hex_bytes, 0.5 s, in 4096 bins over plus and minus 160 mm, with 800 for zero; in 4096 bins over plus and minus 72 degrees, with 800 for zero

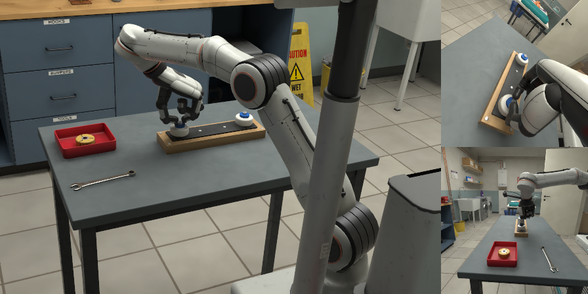R -71 721 1422, 1 100 0, 93 -1 36, 0, tips 24 50 154, 26 80 157, 9 64 91, -14 60 81, -32 59 74. Camera 791, 3 49 87, 100 -6 0

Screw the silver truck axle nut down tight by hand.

80F81880A80580830CF818017E57FE8008247FE800800800800800800800800800
